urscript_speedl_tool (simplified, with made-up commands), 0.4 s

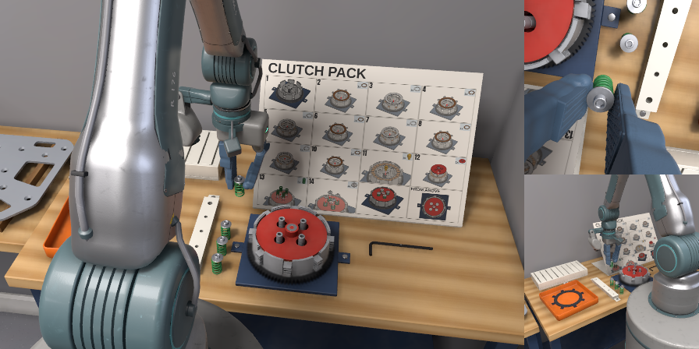R -50 639 750, 0 100 0, -97 0 25, 18. Camera 754, 0 64 77, 100 0 0

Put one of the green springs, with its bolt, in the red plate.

speedl(in_tool([0.023, -0.212, -0.004, 0.00, 0.01, 1.04]), a=5)
rq_move(212)
